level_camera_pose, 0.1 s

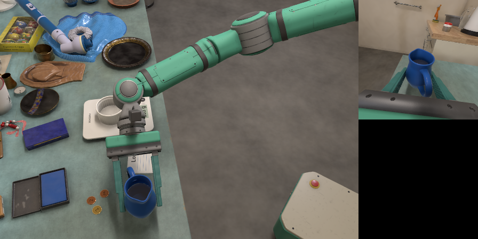R -85 694 348, 15 47 -87, -98 0 -17, 74. Camera 1547, 0 75 66, 100 -1 0
R479674337515547413402500483074

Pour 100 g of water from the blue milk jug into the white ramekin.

R476671346513547413401500485064
